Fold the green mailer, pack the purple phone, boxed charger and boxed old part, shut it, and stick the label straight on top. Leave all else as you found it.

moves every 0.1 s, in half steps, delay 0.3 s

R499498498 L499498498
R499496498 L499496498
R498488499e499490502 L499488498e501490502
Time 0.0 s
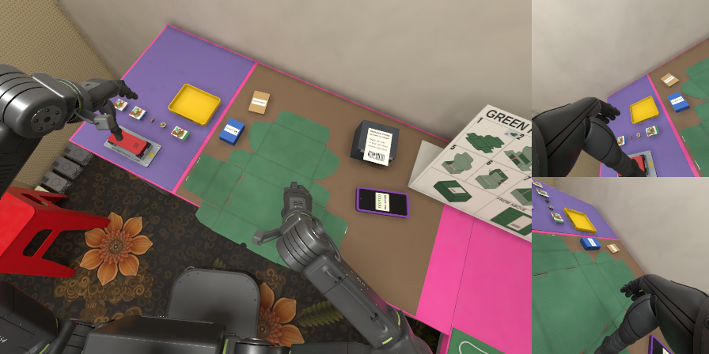C571 R513649282500600500508500600081t513490603i518589604m503590605r489590602l476588586e562624205 L426610322500600500492500400081t513510603i518411604m503410605r489410602l476412586e382593241

R498478499e499478502 L497478497e499478502
R499466498e499464502 L497466497e499466502
R497456497e500456500 L497456497e501458502
R497444497e498448501 L499444498e505454504
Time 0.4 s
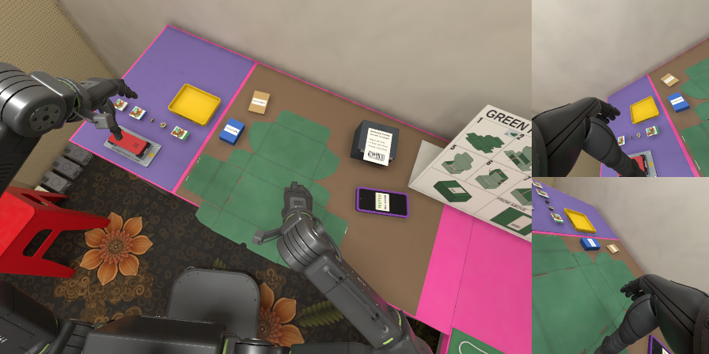C571 R514648282500600500508500600081t513490603i518589604m503590605r489590602l476588586e562623205 L426609322500600500492500400081t513510603i518411604m503410605r489410602l476412586e383593242

R498438499e497446503 L498438499e507452504
R499440498e498446501 L498440499e505452504
R499444498e499448502 L499446498e501452502
R499448498e499448502 L497450497e499452502
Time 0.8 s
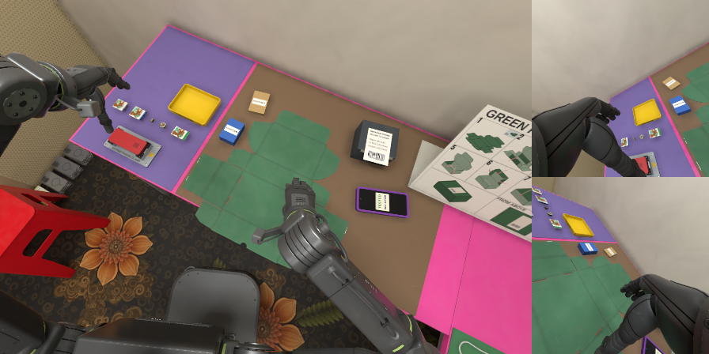C571 R513639282500600500508500600081t513490603i518589604m503590605r489590602l476588586e561616205 L426600322500600500492500400081t513510603i518411604m503410605r489410602l476412586e383585241

R498448499e499450502 L497450497e499452502
R496452499e499450502 L497452497e499452502
R497450497e499450502 L499450498e501452502
R499448498e500450500 L499448498e501452502
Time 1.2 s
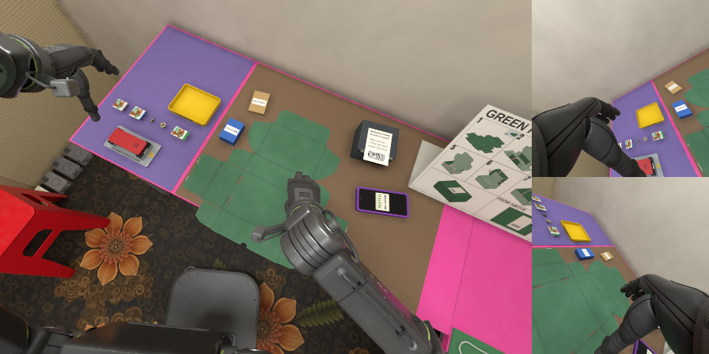C571 R514629282500600500508500600081t513490603i518589604m503590605r489590602l476588586e561606205 L426590322500600500492500400081t513510603i518411604m503410605r489410602l476412586e383576242

R499450498e500450500 L499450498e501450502
R499450498e499450502 L496450499e500450500
R497450497e499450502 L496450499e500450500
R497448497e499448502 L497450497e501450502
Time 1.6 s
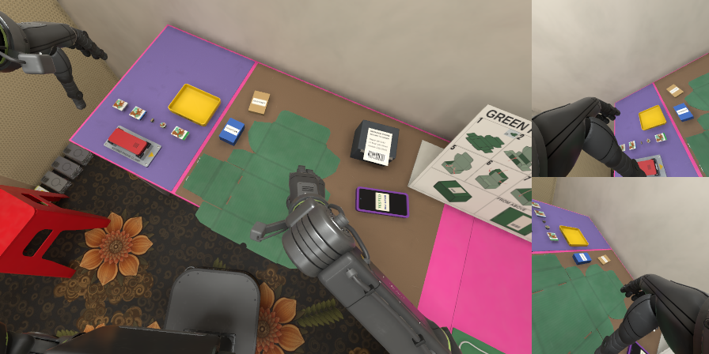C571 R514620282500600500508500600081t513490603i518589604m503590605r489590602l476588586e561597205 L426581322500600500492500400081t513510603i518411604m503410605r489410602l476412586e383567242

R498448499e499448502 L499450498e501452502
R498448499e499448502 L499448498e501452502
R499448498e499448502 L499448498e501452502
R499450498e499450502 L497450497e499450502
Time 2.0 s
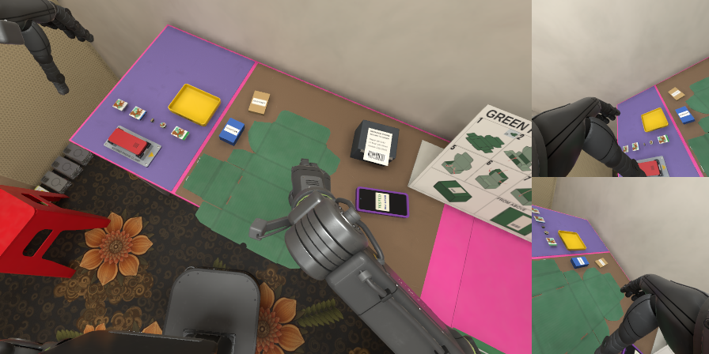C571 R513611282500600500508500600081t513490603i518589604m503590605r489590602l476588586e561588205 L426572322500600500492500400081t513510603i518411604m503410605r489410602l476412586e383558242

R497448497e499450502 L497448497e501450502
R497448497e499448502 L497448497e501450502
R497452497e499450502 L497452497e500450500
R499460498e502454501 L497462497e496450499
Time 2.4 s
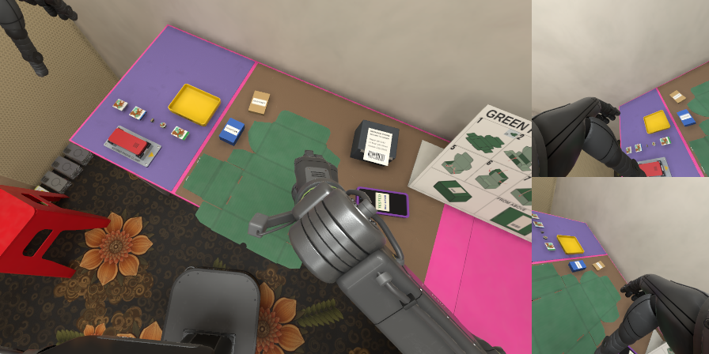C571 R514602282500600500508500600081t513490603i518589604m503590605r489590602l476588586e561578205 L426563322500600500492500400081t513510603i518411604m503410605r489410602l476412586e383549242

R499472498e502466501 L497472497e496462499
R498484499
hold
hold
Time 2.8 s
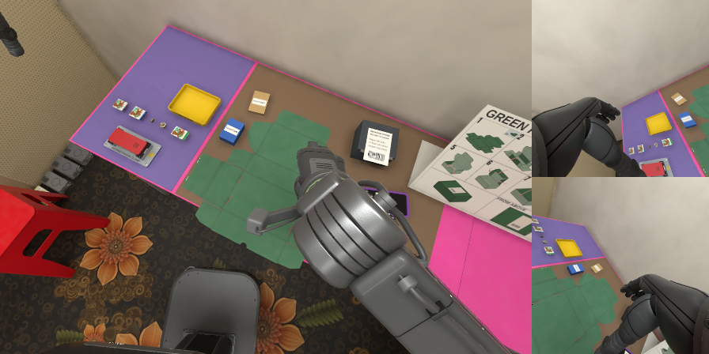C571 R513594282500600500508500600081t513490603i518589604m503590605r489590602l476588586e561569205 L426555322500600500492500400081t513510603i518411604m503410605r489410602l476412586e383539241

hold
hold
hold
Lm500503500
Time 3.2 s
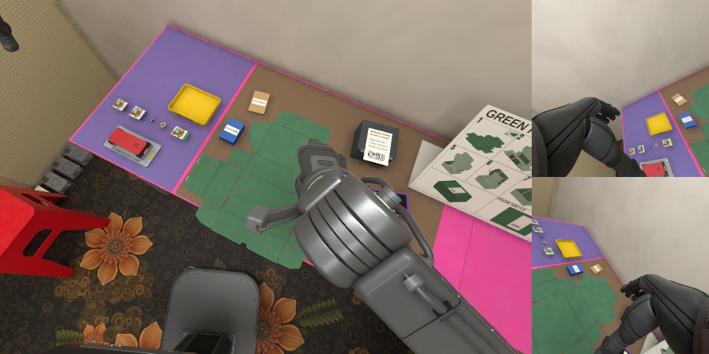C571 R514593282500600500508500600081t513490603i518589604m503590605r489590602l476588586e562567205 L426554322500600500492500400081t513510603i518411604m503410605r489410602l476412586e382537241

Li498500500m500520498r500513501l500504502
Li496500500m501543484r500537494l502524506
Li496500500m502547463r502553471l505549493
Li497500500m501530463r502541456l506550469
Lm501511476r502520464l504529462
Ll501507471
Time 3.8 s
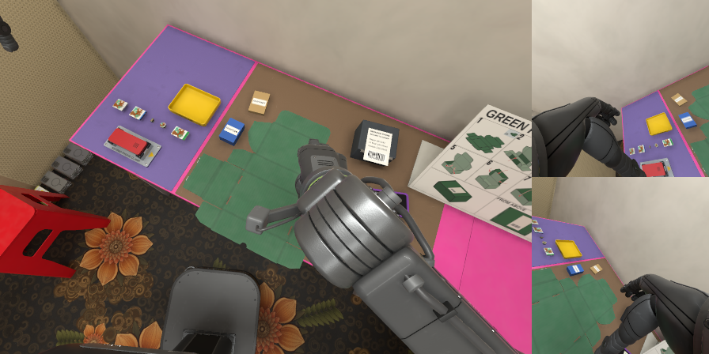C571 R514593282500600500508500600081t513490603i518589604m503590605r489590602l476588586e562567205 L426553322500600500492500400076t513510603i516411604m504432602r489425603l477419589e382537241

Lm500501495r500500496l500500490
Lr500499496l500500495
Rm500497500 Lr500499496
Ri498500500m500480498r500487501l500496502 Lr500500498l500500499
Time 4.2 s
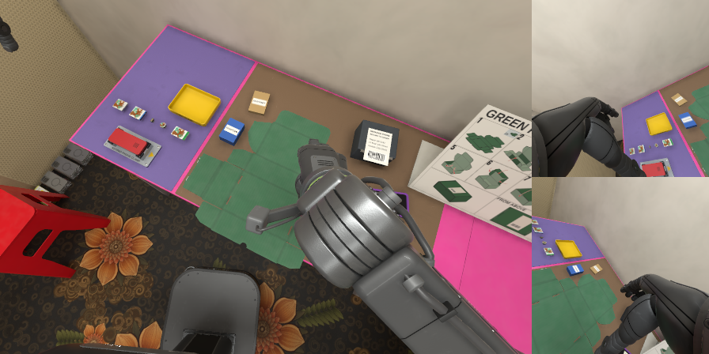C571 R514593282500600500508500600081t513490603i518589604m503590605r489590602l476588586e562567205 L426553322500600500492500400061t513511603i513411604m505463566r491467560l482468555e382537241

Ri496500500m501457483r500463494l502476506 Lr500500499l501500500
Ri495500500m502453463r502447471l505451493
Rm501470463r502459456l506450469
Rm501489477r502482463l504471462
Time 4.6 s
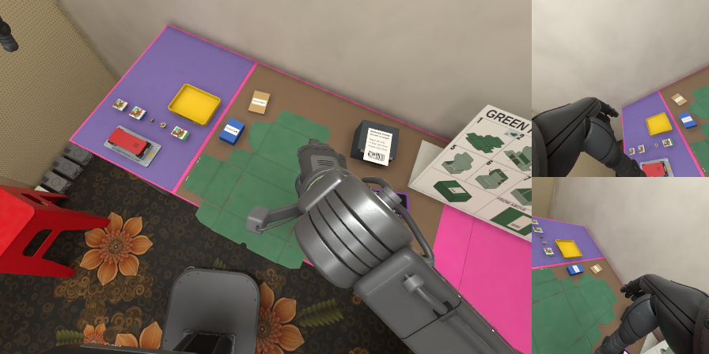C571 R514593282500600500508500600081t513490603i518589604m503588605r489590602l476588586e562567205 L426553322500600500492500400061t513511603i513411604m505463562r491466556l482468550e382537241

Rr501497483l501493471
Rm500499495l500500490
Rr500500496l500500496
Rr500500496l500500498 L498506501500502500500
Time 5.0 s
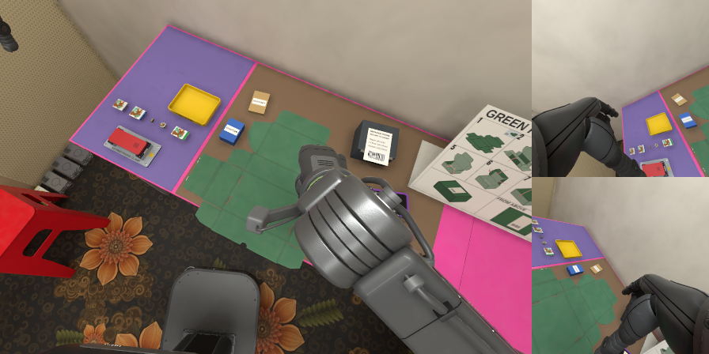C571 R514593282500600500508500600061t513490603i513587604m505538567r491534563l482532563e562567205 L426553322500600500492500400061t513511603i513411604m505463562r492466556l482468550e382537241

Rr500500498 L495526509496506501500
Rr500500499 L494560519489512503500e481526538
L491600531484520504500e466544559
L489636538480528505500e454564574
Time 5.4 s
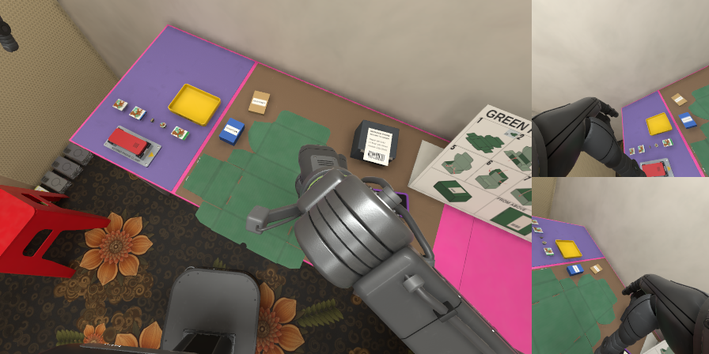C571 R514593282500600500508500600060t513489603i513587604m505537562r492534557l482532551e562567205 L426554322500600500491500400061t513511603i513411604m505463562r492466556l482468550e382537241

L485666537478536504500e443586583
R497498497 L483686530477542502500e433608587
L476700518480544498500e422628582
L469702508485544496500e416644567
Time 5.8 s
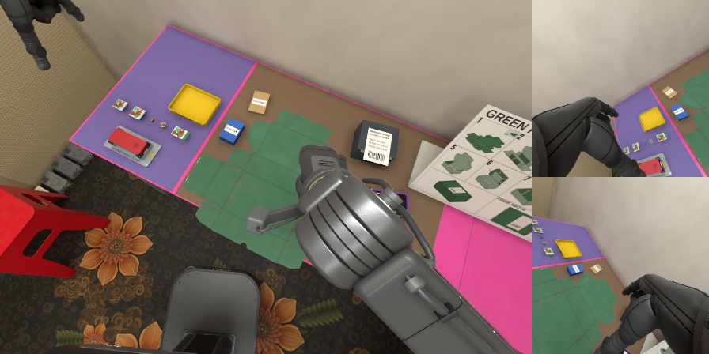C571 R514593282500600500508500600060t513489603i513587604m505537562r492534556l482532550e562567205 L425570327496600491480490402061t513511603i513411604m505463562r492466556l482468550e377544250

L459696497490542493500e413654548
L451682488496536491500e413656527
L443666481503530490500e415650505
L436646475506524493500e420638483
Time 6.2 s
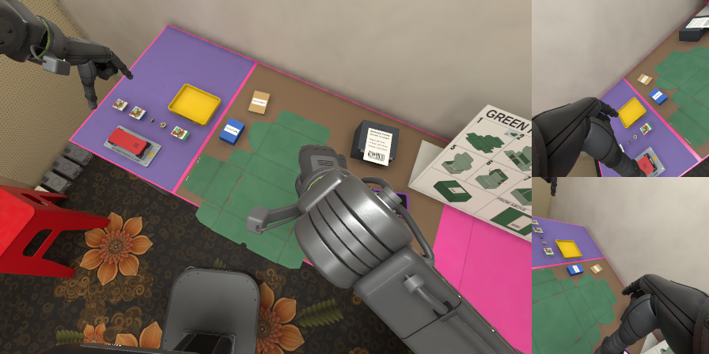C571 R514593282500600500508500600060t513489603i513587604m505537562r492534556l482532550e562567204 L422601331492598480458479412061t513511603i513411604m505463562r492466556l482468550e363565265

L433626474509520496500e428620469
Re499498502 L433602474511516499500e438600461
L438580476512512501500e448576458
L450558479510508503500e464554467
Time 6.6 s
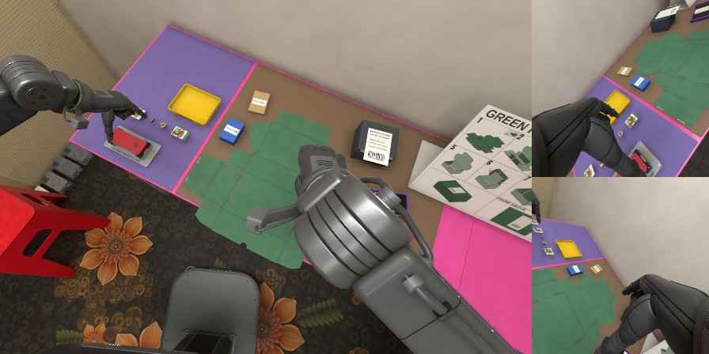C571 R513593282500600500508500600060t513489603i513587604m505537562r492534556l482532550e562567204 L412637329492598481437480425061t513511603i513411604m505463562r492466556l482468550e347592267

L465536484508504502500e474532474
L482518491e487518486
L493508496
hold
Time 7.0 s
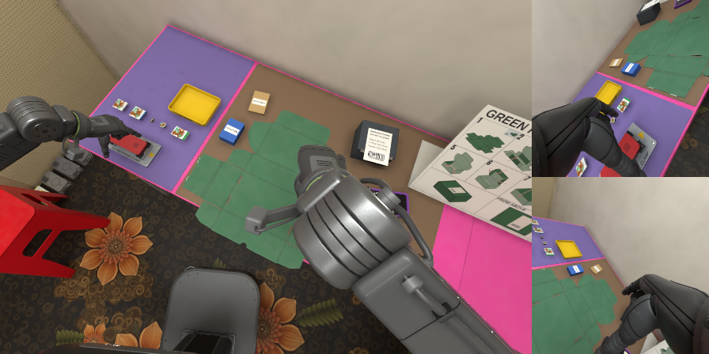C571 R513593282500600500508500600060t513489603i513587604m505537562r492534556l482532550e562567205 L400653325491599489430486430061t513511603i513411604m505463562r492466556l482468550e337608259

hold
hold
hold
hold
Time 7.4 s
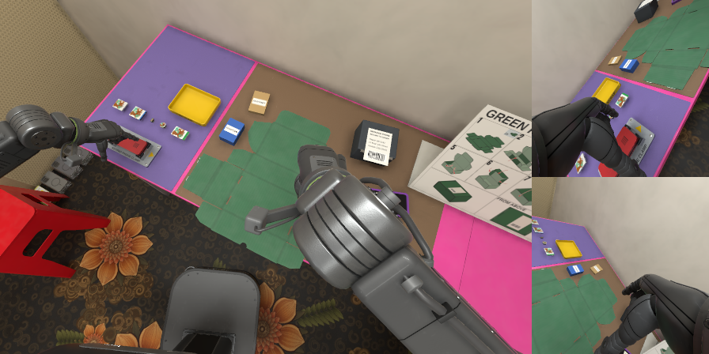C571 R513593282500600500508500600060t513489603i513587604m505537562r492534556l482532550e562567205 L398656324490599490430486430061t513511603i513411604m505463562r492466556l482468550e335610257

L499496496
hold
hold
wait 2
R500502500
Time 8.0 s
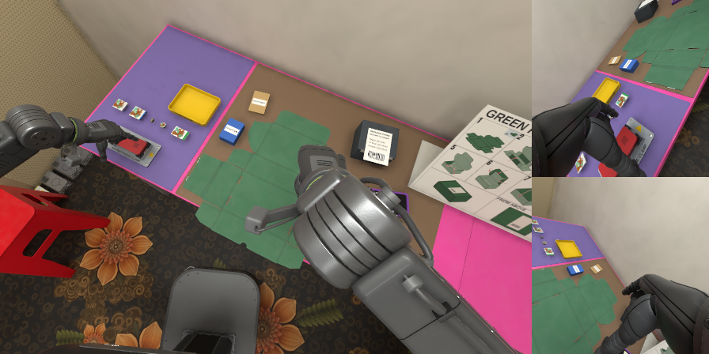C571 R513593282500600500508500600060t513489603i513587604m505537562r492534556l482532550e562567205 L398656324490599490430486430061t513511603i513411604m505463562r492466556l482468550e335610257

R498506506499496498500
R496514515499492498500e498504522
R490524526497488495500e498510535
R488536536495484494500e499518548
R485548544496480493500e498524556
R482560549495476494500e499534562
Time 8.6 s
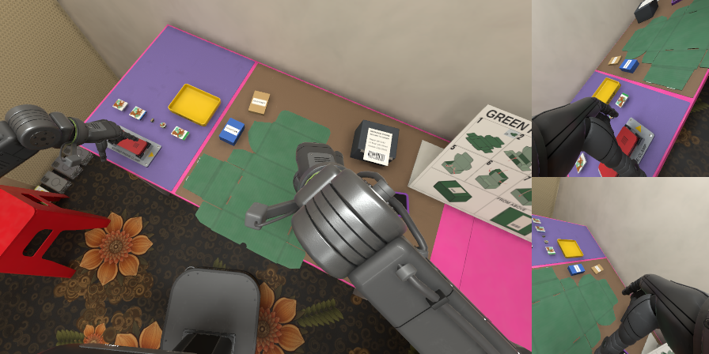C571 R513594284501600499506501600060t513489603i513587604m505537562r492534556l482532550e561567206 L398656324490599490430486430061t513511603i513411604m505463562r492466556l482468550e335610257

R479572552493472494500e498542566
R478584554493470496500e497552568
R476594553494470498500e495562567
R475602549494472498500e496574563
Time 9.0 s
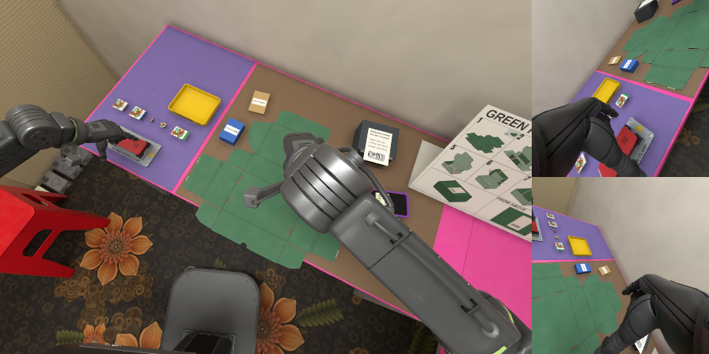C571 R510602292505600496494504600060t513489603i512587604m505537562r492534556l482532550e561571215 L398656324490599490430486430061t513511603i513411604m505463562r492466556l482468550e335610257

R477608543496472501500e497582555
R479610536495474503500e494586548
R482610528494476505500e496588536
R486606521496480505500e494590529
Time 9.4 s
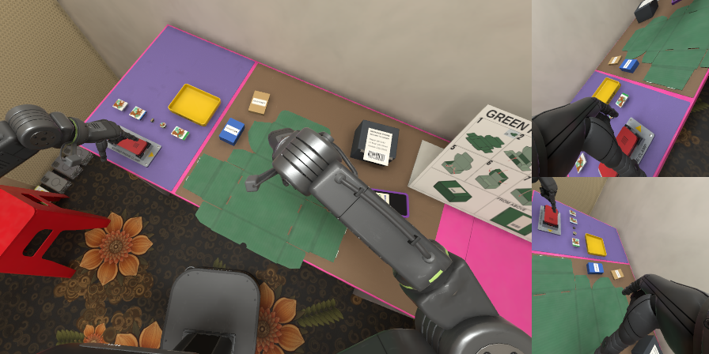C571 R506619302509599492476510597060t513489603i512587604m505537562r492534556l482532550e560582228 L398656324490599490430486430061t513511603i513411604m505463562r492466556l482468550e335610257

R490600514496484505500e494582519
R494590507497488503500e495572511 Le503504503
R495574503497490503500e493558508
R496556499e495548503
